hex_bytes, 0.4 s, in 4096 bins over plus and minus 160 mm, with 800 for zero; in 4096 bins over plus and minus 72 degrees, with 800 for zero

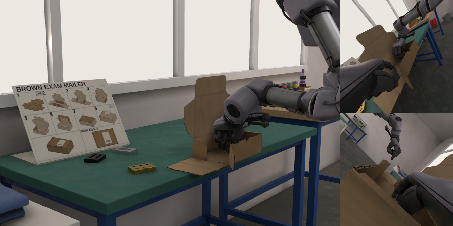R 216 396 1614, -38 87 -30, -49 -47 -73, 15, tips 15 32 124, 22 62 125, 5 62 126, -12 62 122, -32 64 109. L 191 339 1361, -3 97 22, 14 23 -96, 0, tips 32 -78 94, 26 -110 121, 5 -40 64, -11 -38 59, -27 -36 55. Base. Camera 1221, 0 16 99, 100 0 0

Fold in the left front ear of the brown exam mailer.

800800800800800800AFC8008008008008008008008008008008008008008008009289159C07EB7E779BFFF800800800800800800800800800800800800800800800800800800
